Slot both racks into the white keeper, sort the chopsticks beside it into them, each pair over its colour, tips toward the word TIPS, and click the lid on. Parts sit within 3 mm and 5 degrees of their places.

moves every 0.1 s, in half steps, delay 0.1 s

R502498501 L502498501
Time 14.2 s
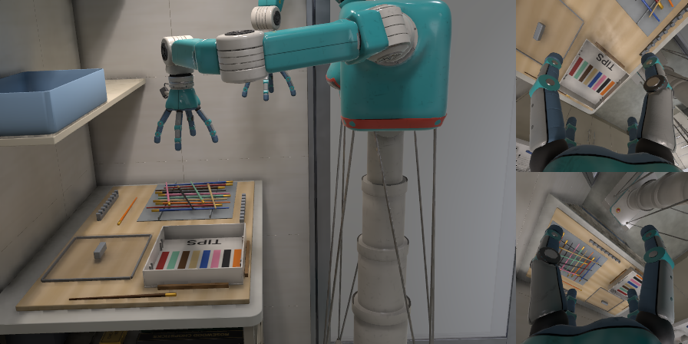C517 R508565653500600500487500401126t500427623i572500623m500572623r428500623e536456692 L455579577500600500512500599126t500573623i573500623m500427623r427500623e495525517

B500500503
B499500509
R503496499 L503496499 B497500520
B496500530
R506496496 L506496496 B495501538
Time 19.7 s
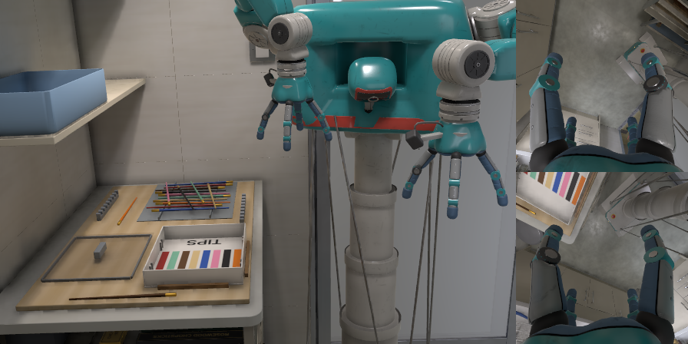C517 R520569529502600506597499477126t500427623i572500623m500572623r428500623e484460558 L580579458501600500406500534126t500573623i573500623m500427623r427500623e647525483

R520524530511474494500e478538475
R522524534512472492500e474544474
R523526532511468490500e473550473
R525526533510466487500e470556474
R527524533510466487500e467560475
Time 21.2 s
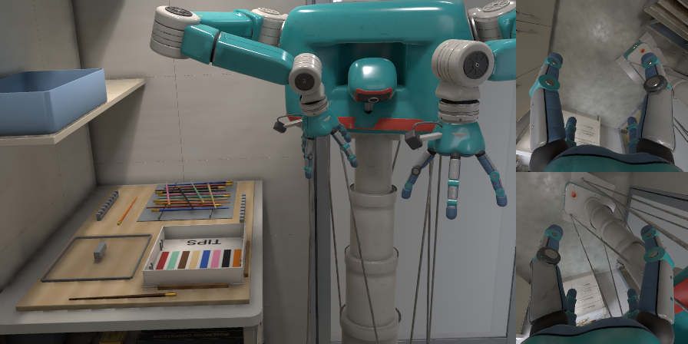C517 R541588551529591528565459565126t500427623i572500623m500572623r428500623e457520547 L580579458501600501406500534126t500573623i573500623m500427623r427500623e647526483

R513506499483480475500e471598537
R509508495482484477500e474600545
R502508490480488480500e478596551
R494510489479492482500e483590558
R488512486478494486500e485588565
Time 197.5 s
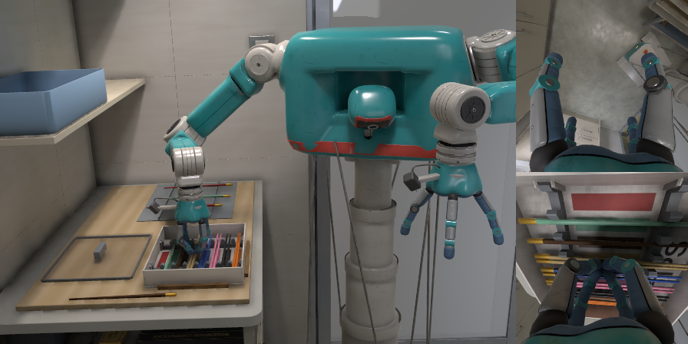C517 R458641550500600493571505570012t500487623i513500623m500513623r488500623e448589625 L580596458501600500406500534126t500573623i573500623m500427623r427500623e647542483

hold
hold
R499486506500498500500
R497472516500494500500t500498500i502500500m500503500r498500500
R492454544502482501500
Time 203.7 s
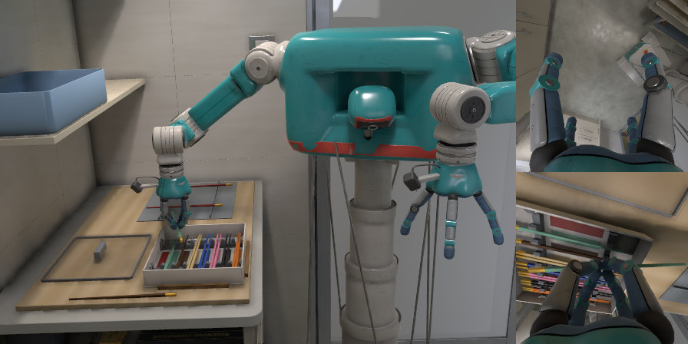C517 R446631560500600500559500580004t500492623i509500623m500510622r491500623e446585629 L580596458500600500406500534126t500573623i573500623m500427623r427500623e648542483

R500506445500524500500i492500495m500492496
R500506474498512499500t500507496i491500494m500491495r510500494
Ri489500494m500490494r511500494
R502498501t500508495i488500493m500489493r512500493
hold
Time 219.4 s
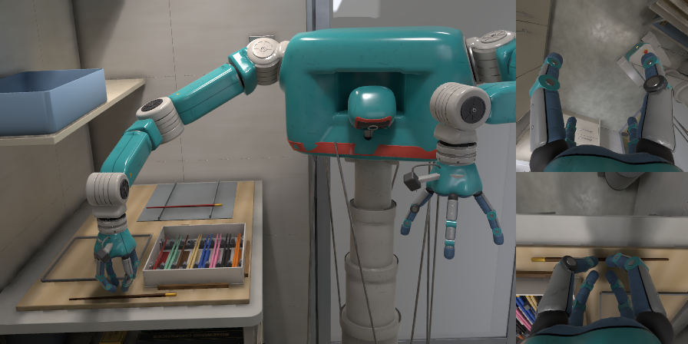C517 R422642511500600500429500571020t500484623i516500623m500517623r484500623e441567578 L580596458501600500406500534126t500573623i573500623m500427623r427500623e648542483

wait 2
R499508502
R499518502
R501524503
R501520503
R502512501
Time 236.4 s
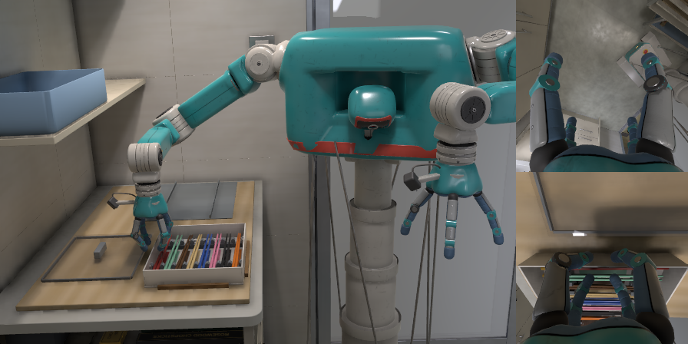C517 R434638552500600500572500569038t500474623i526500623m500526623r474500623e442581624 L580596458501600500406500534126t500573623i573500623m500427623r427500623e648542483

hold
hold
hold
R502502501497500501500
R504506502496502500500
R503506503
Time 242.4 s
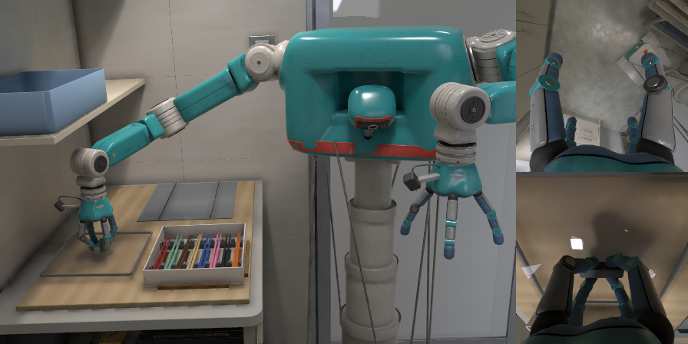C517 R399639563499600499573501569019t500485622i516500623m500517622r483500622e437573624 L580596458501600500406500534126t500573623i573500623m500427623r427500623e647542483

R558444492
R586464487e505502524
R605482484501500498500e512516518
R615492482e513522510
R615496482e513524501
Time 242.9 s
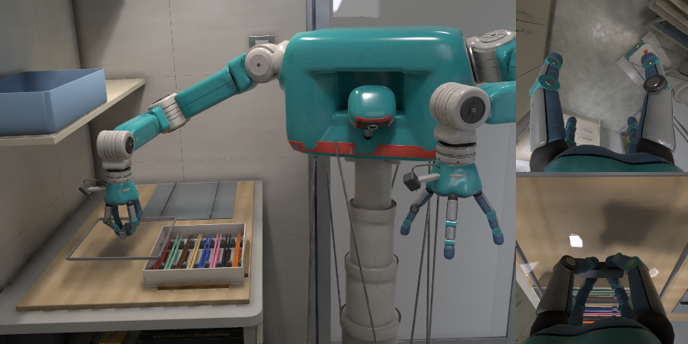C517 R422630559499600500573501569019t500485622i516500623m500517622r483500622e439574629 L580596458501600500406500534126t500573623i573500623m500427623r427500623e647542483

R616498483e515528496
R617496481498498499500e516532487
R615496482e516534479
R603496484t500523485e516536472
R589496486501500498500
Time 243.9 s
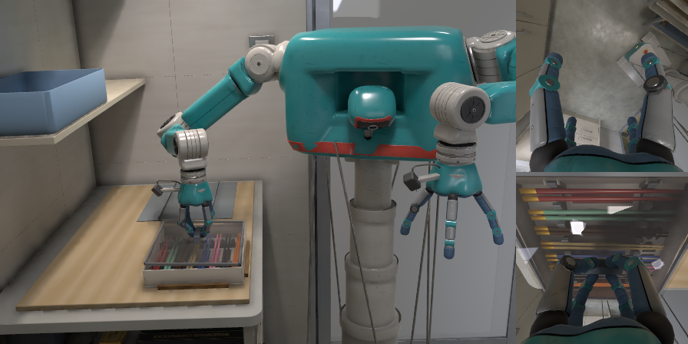C517 R461631552500600500572500569019t500485621i516500623m500517622r483500622e445586622 L580596458501600500406500534126t500573623i573500623m500427623r427500623e647542483

R500498500
hold
R499500502499498497500
R499502502497498497500
R499504502499498497500
R499504502
R502504501
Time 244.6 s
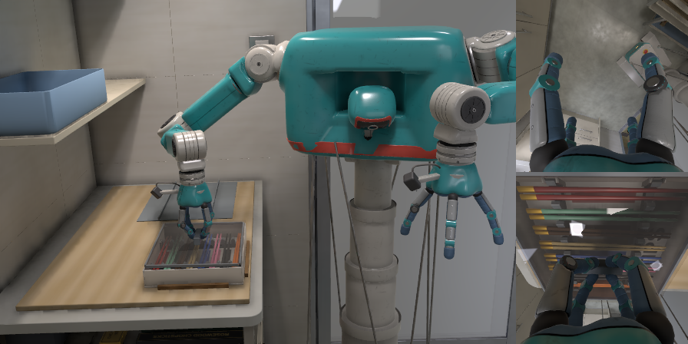C517 R460632552502600499571499570019t500485621i516500623m500517622r483500622e445586623 L580596458501600500406500534126t500573623i573500623m500427623r427500623e648542483

R502506501
R502506501
R500506500t500522485i464501471r535501472
R500508500i464501471r535501472
R500512500i464501471r535501472
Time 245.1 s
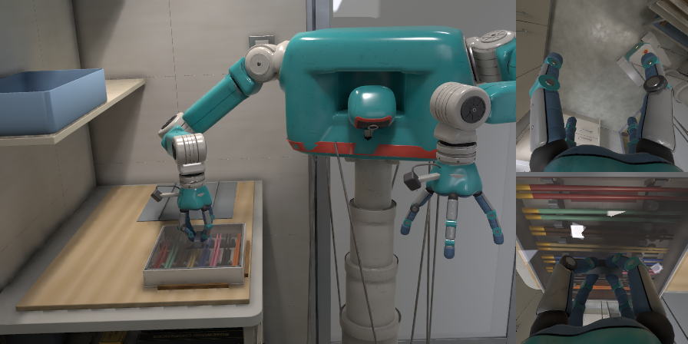C517 R461633552502600499571499570019t500485621i516500623m500517622r483500622e445586623 L580596458500600500406500534126t500573623i573500623m500427623r427500623e648542483

R500516500i464501471r535501472
R499520502t500523484
R501524503
R499526502500500500500
R502526501
R498498499
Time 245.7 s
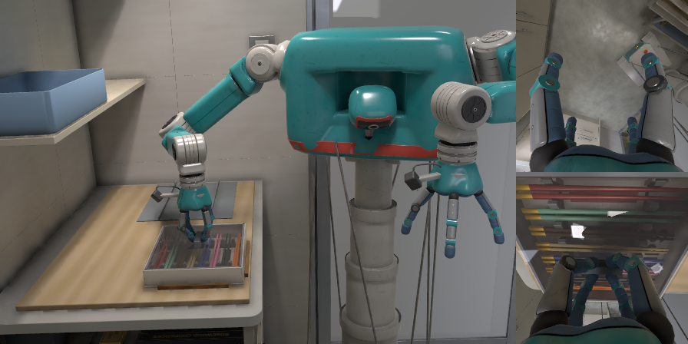C517 R461634552502600499571500570019t500485621i516500622m500517622r483500622e445586623 L581596458500600500406500534126t500573623i573500623m500427623r427500623e647542483

R500498500
hold
hold
hold
hold
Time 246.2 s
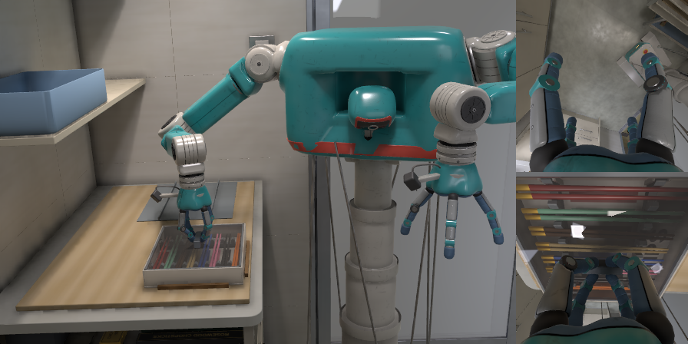C517 R460634552502600499571499571019t500485621i516500623m500517622r483500622e445586623 L580596458501600500406500534126t500573623i573500623m500427623r427500623e647542483

R502496501
R502494501
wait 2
R502496501t500513493i479500488m500480489r520500489
R502498501t500501500i499500500m500499500r501500500
Rt500499500i501500500m500501500r499500500
R502496501t500497500i503500500m500503500r497500500
R502492501t500497500i504500500m500504500r497500500
R502482501t500494500i508500500m500506500r494500500
R501462503t500493500i508500500m500506500r493500500
R501446503t500494501i506500500m500504500r495500500e479472493
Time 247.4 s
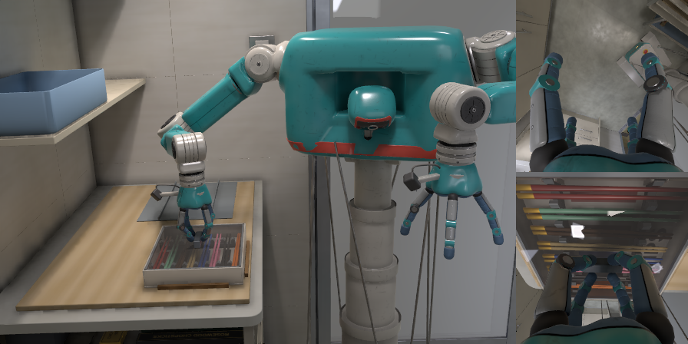C517 R461632552502600499571499570029t500479622i521500623m500522623r479500623e445586623 L580596458501600500406500534126t500573623i573500623m500427623r427500623e648542483

R501436503501500503500t500497501i502500500e464448489
R503434503e459434484
R502448505502500501500e468444488
R502466505502500501500e482466492
R501482503e492484494
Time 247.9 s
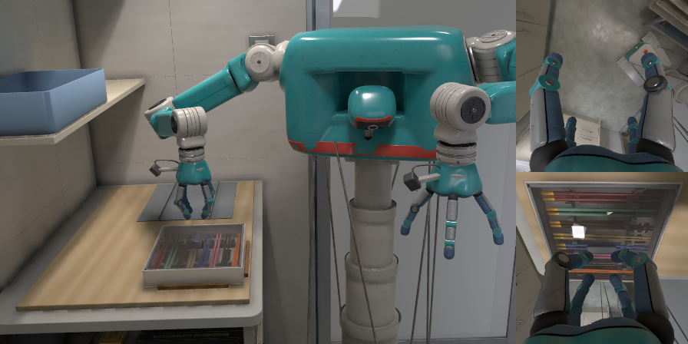C517 R461616552500600499571500570038t500474623i526500623m500526623r474500623e436572620 L580596458501600500406500534126t500573623i573500623m500427623r427500623e647542483

hold
hold
hold
hold
hold
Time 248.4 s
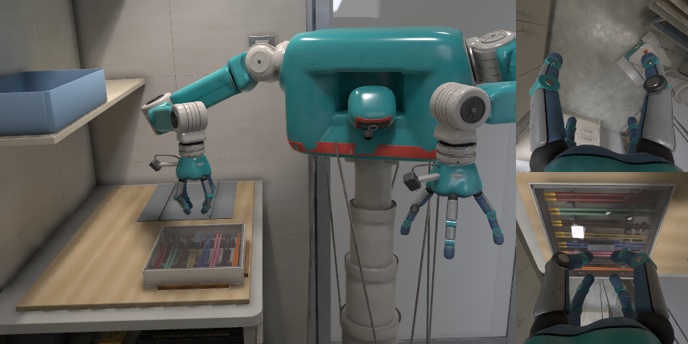C517 R461615552500600500571500570038t500474623i526500623m500526623r474500623e435571619 L580596458501600500406500534126t500573623i573500623m500427623r427500623e647542483

hold
hold
hold
hold
hold
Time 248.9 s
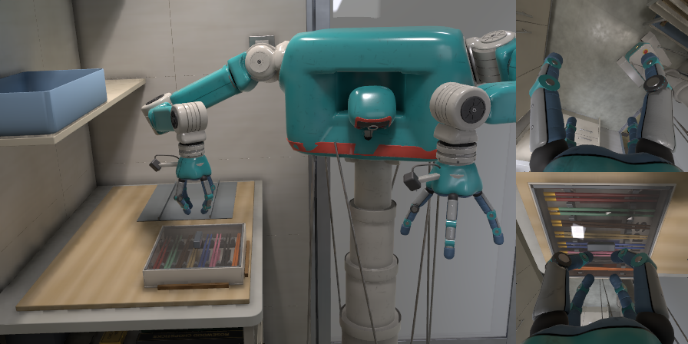C517 R461615552500600500571500570038t500474623i526500623m500526623r474500623e435571619 L580596458501600500406500534126t500573623i573500623m500427623r427500623e648542483

done
